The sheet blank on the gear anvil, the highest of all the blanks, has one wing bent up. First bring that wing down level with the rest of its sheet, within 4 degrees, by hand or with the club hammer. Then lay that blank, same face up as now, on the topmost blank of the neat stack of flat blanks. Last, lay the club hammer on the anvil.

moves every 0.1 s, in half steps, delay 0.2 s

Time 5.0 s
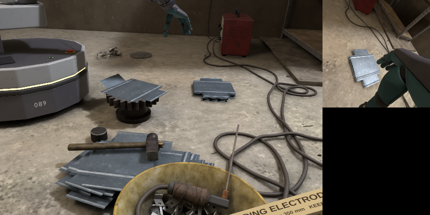C526 R521560565499600500581500558093t515490622i521603619m504605623r487605619l472601598e476506549

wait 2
Ri501500500r500493502l500498501
Ri502500500m501500500r500464501l501481507
Rm502500500r501442485l504457503
Rm502500500r503441464l509441481
Ri501500500r504464462l509453467
Rr503485473
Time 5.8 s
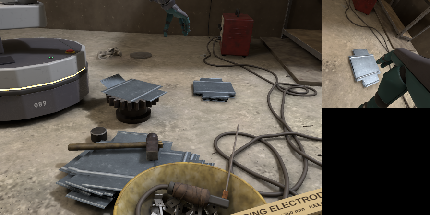C526 R521560565499600500581500558093t515490622i523603619m505605623r487556614l474569605e476506549

Rl503494489
Rr500499494l502498494
R495506479500510500500t500504500i500497501m500496500
R487514444500526500500t500507500i500494502m500493500
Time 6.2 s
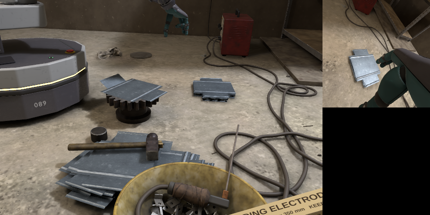C526 R521560565499600500581500558093t515490622i524603619m506605623r491532580l481533573e476506549

R480518423502536501500t500510500i500491503m500490500
R478520417502538501500t500511500i500492502m500489500
R480522416500538500500t500511500i500491502m500489500
R480520416500538500500t500511500i500491501m500489500
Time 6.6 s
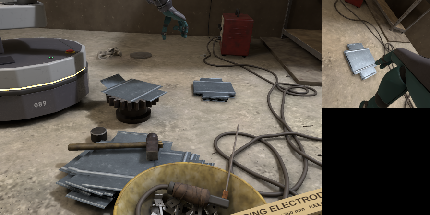C526 R518562553499600502591500541082t515499622i524596621m506596623r491532578l482532570e469509541

R480518416500538500500t500510500i500490501m500489500
R478520417500538500500t500507500i500490500m500489500
R478522417500538500500t500505500i500489500m500495500
R480520416502540500500t500505500i500492500m500495500
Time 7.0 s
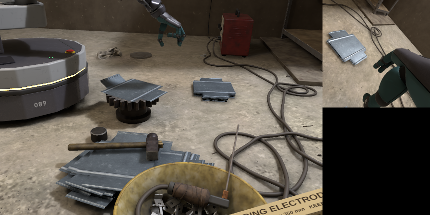C526 R513567533500600503599500511053t515513622i524582623m506580623r491532578l482532570e462513531

R480520416502540501500t500506500i500497500m500496500
R478520417500538502500t500500499i500497499m500496499
R480520416500538500500t501515496i499489498m500489497r500499497l501500498
R480520416500538500500t500498500i500499500m500499500r500499500l501501500
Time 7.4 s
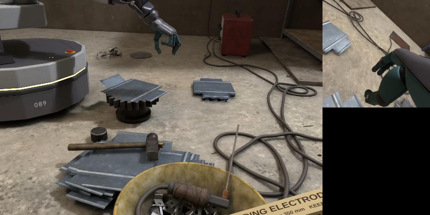C526 R508572514500600505598501482041t515519622i524575623m506575623r491532578l482532570e457517522

R480520416500540500500t499499501i500503501
R478520417500540500500t499496502r500500501
R478520417500538500500l500500501
R480520416500538500500t500501500m500501500
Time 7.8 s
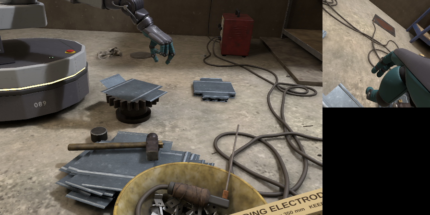C526 R504576499502600506590501457038t515520622i524573623m506573623r491531578l482532570e454520513

R480520416498540500500
R480520416498540499500
R480518416500538498500
R480520416500538500500
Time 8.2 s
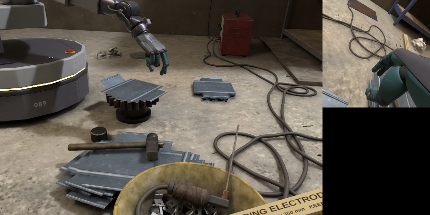C526 R500580480505600506574500433038t515521622i524574623m506574623r491531578l481532570e453524504

R478520415500540500500
R478520417500540500500
R480518416500538500500
R480518416498538499500
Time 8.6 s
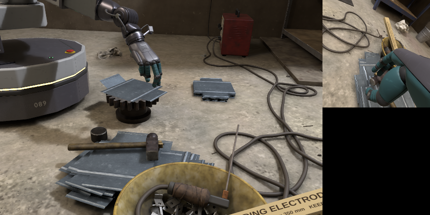C526 R494585460507600505549501413038t515521622i524574623m506574623r491531578l481532570e454528493

R480518416498538499500
R481520418500540498500
R480520416500540500500
R480518416498538500500
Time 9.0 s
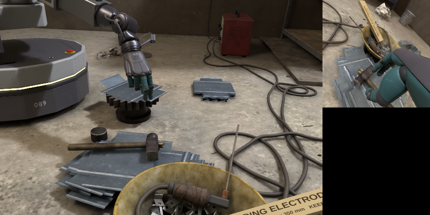C526 R490588444510599503526500404038t515521622i524574623m506574623r491531578l481532570e456532482

R484514440498528500500
R492506475
R499500494
hold
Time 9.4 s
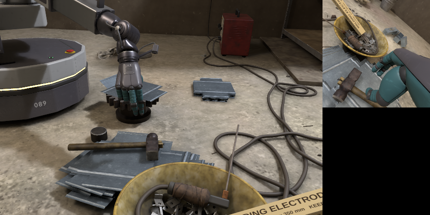C526 R487592429510599501503500400038t515521622i524574623m506574623r491531578l481532570e458535472

hold
hold
R500498502500502500500
R502496501
R502496501
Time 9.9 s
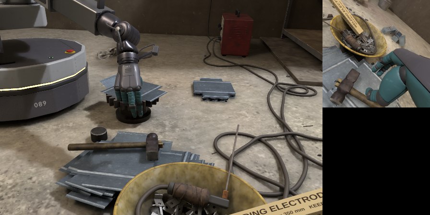C526 R487592429510599500503500400038t515521622i524574623m506574623r491531578l481532570e459535472

R500498502
hold
hold
R500500500
R500510500e498512499
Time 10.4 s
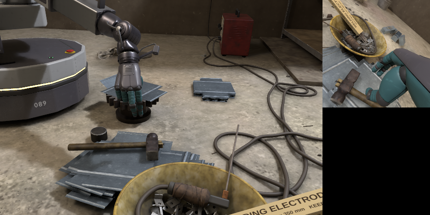C526 R487592429510599500502500400038t515521622i524574623m506574623r491531578l481532570e459535472

R500526500e498528499
R500540500e500540498
R500546502e498548500
R500544502e498546500
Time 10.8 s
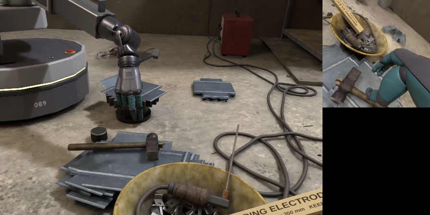C526 R487599429510599500502500400038t515521622i524574623m506574623r491531578l481532570e459540472

R500540500e500542498
R500536500e498540500
R500526500e500528498
hold
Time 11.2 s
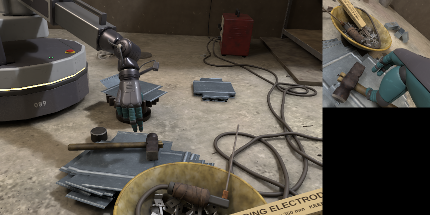C526 R487607429510599500502500400038t515521622i524574623m506574623r491531578l481532570e459550472

hold
hold
hold
hold
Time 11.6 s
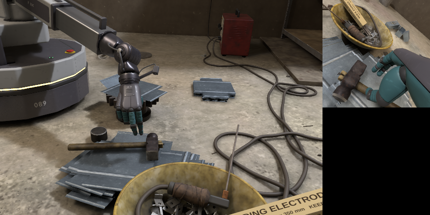C526 R487608429510599500502500400038t515521622i524574623m506574623r491531578l481532570e459551472

R503526503
R507550504
R507558503
R505552503
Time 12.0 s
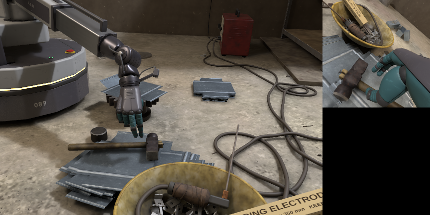C526 R487614430510599500502500400038t515521622i524574623m506574623r491531578l481532570e460556473

R502544501
R502538501
R500534500
R500530500500498500500
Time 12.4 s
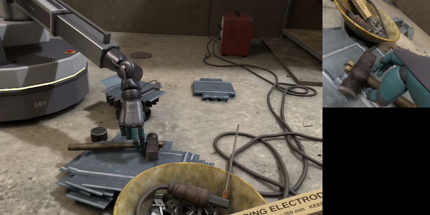C526 R488624430510599500502500400038t515521622i524574623m506574623r491531578l481532570e461565473

R500520500
hold
hold
Rm501502502
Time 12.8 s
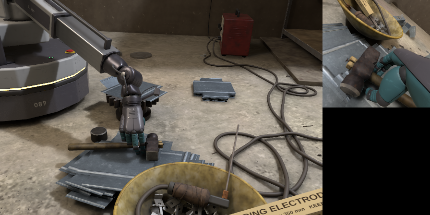C526 R488627430510599500503499400038t515521622i524574623m506573622r491531578l481532570e461568472

R500506502t500503500i500494500m500499501
R501500504t500505500i500493500m500498501
R501498504t500505500i500492500m500497501
R501498504t500504500i500493500
Rt500504500i500493499m500496500
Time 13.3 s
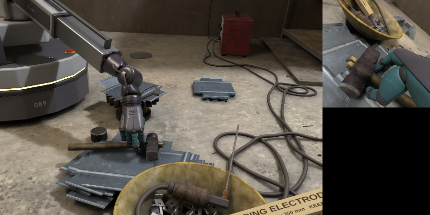C526 R488627430510599500503500400028t515526622i524566623m506571623r491531578l481532570e461568473

Rt500504500i500496499m500495500
Rt500504500i500499500m500495500
Rt500504500m500495500
Rt500505500i500501500m500495500
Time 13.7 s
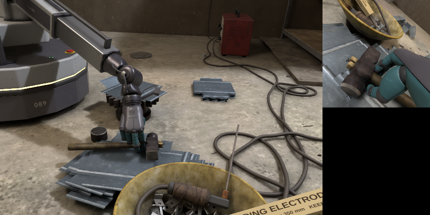C526 R488627430510599500503500400021t515530622i524564623m506567623r491531578l481532570e461567473

Rt500505500m500495500
Rt500505500i500499500m500495500
Rt500499500m500495500
Rt501509496i499493498m500496498r500500499l501500500
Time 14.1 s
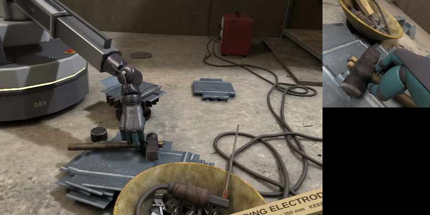C526 R488627431510599500503500400015t515533623i524565623m506562623r491531578l481532570e461567473

Rt503526488i498485496m499489494r500499496l501500497
Rt505539477i497479493m499482490l502499496
Rt506540475i496478492m499481489r500499496
Rm498482491r500499496l502500496
Rt506537477m498483491r500499496l501500496
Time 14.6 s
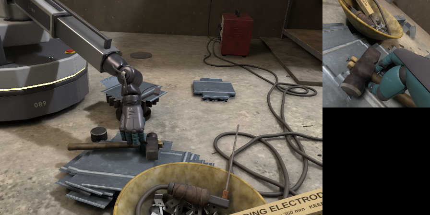C526 R488627431510599500503500400009t515536621i524561622m507559621r491530575l483531567e461568473

Ri500478492r500499496l501499496
Rt507537477i500479493r500499496l501499496
Rm498485492r500499496l501500496
R498494499r500499496
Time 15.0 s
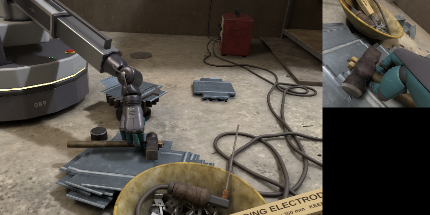C526 R488627430510599501503500400006t515537621i524561622m506557621r492529571l483530561e461568473

Rr500499496l500500498
hold
Ri499478492r500500497l500500499
hold
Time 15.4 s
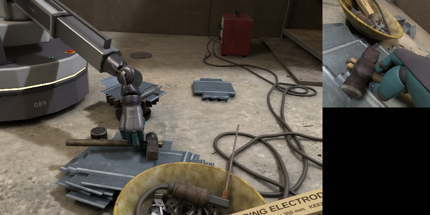C526 R488627430510599501503500400007t514537621i521561623m506557621r492528567l483531558e460567473

hold
Ri494480493r500501498
R500490500
R500480500
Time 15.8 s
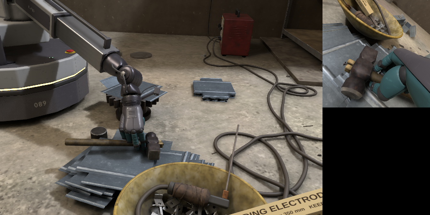C526 R488627430510599501503500400005t514537621i527559622m506556620r492528566l483531557e460567472

R498470500
R498464500500500498500t510536477i495478492m499487493r500500498
R500458500499500494500
R500448500500500490500
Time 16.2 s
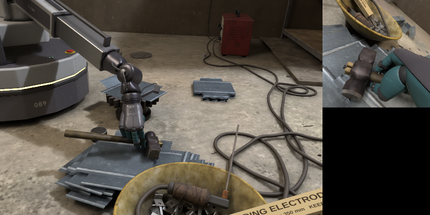C526 R488623430510599501503501400006t512538620i523561623m507556620r492529565l483531556e460564473

R498430500500500484500
R496424501499500480500i501476491m498490495
R496436499498500482500t504534479i502475491m498493496
R498466500500500490500
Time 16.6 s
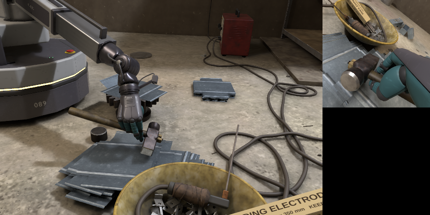C526 R488611430520598501503500400002t519539620i520561622m507551619r492529563l483531556e455554473

Ri496478491m499495497
hold
Rt502534478m500496498
R498490500i492484494
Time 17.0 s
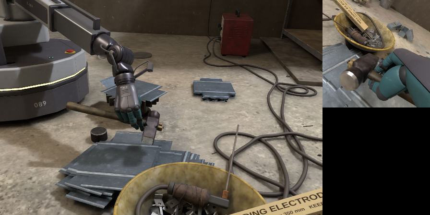C526 R488608430524597501503501400001t519539620i527559622m505551619r492529563l483531556e454552473

R497490503
R491484525499486496500
R483476549499472494500t505533479i493480492m500494496
R478472563498464492500
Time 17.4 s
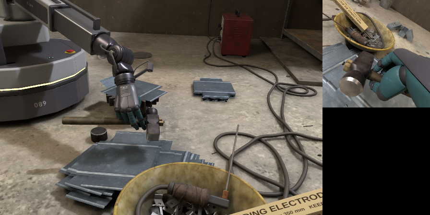C526 R487608431524597501504500400001t516540619i527559622m505552620r492529563l483531556e452551475

R476472563498462492500
R476472563501462494500
R478472563501462494500
R478472563501462494500
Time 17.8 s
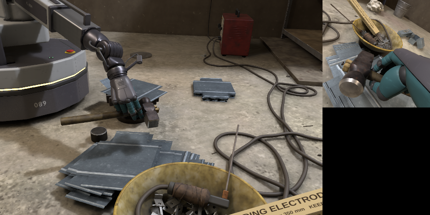C526 R483604444526596507530499405000t516540620i529557621m506552619r492529564l483531557e439548483

R478472563503462493500
R478472563503462493500
R478472563503462493500t506533479i490481492m500495497
R478474563504462493500
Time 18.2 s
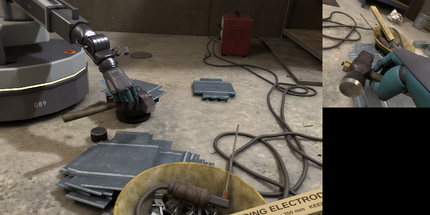C526 R478599460526595516558498419000t516540620i529557621m506552619r492529564l483531557e429545489

R478474563504464493500
R478472563505464495500
R480472564505462495500i489480492m499495498
R480472564505462495500
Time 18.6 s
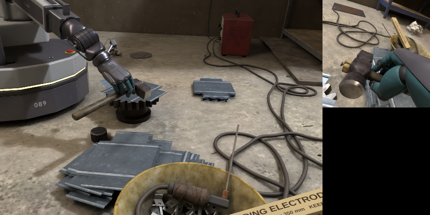C526 R474595472524594523575497434000t516539620i530556621m507553619r492529564l483531557e421542493

R480474564507462494500t507533479i490478491
R480474562507462496500
R480474562507462496500
R478472565507462496500
